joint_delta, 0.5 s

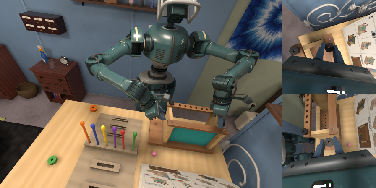R joints 82 44 -76 86 -64 74 -44, 516 -117 239, -3 64 -77, 99 -9 -11, 29. L joints 101 24 -98 82 76 -93 -77, 577 156 238, 30 30 -91, 72 -70 0, 27. Torso joints 508. Base. Camera 869 -304 719, -71 15 -69, 12 99 9

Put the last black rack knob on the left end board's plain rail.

R508461498451514495384471 L502500501499501499499473 T498 B500500500
